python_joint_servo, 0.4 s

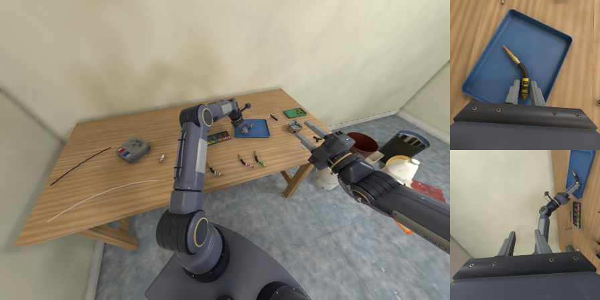R joints 20 22 42 117 112 35 -53, 482 38 332, 48 88 4, -15 13 -98, 40. L joints 21 57 6 50 0 50 -57, 703 346 23, 40 -27 -88, -56 -83 0, 23. Torso joints 445. Camera 38 45 656, 54 37 -76, 56 -83 0
right.servo_j([0.353, 0.382, 0.742, 2.041, 1.947, 0.607, -0.927])
right.gripper.move(0.040)
left.servo_j([0.364, 0.995, 0.101, 0.877, 0.001, 0.865, -1.002])
left.gripper.move(0.023)
torso.move(0.445)

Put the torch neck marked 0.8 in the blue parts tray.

right.servo_j([0.353, 0.381, 0.742, 2.042, 1.948, 0.608, -0.927])
left.servo_j([0.367, 0.967, 0.102, 0.896, 0.002, 0.873, -1.002])
left.gripper.move(0.034)
